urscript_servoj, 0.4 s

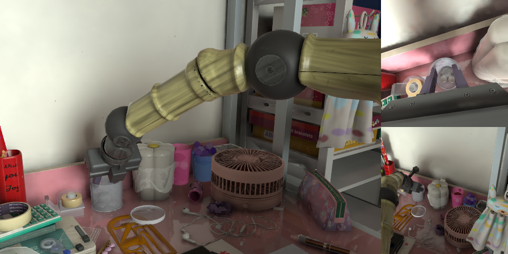R joints -71 82 -4 39 -40 29 65, 408 727 64, 53 41 -75, 61 -79 0, 37. Torso joints 715. Camera -336 426 394, 96 13 -24, 14 -99 2
servoj([-1.2475, 1.4345, -0.0776, 0.6843, -0.6956, 0.4986, 1.1326])
rq_move(170)
set_torso([0.715])

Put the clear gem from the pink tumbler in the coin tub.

servoj([-1.2673, 1.2427, -0.1303, 0.9075, -0.6859, 0.4888, 1.1958])
rq_move(169)
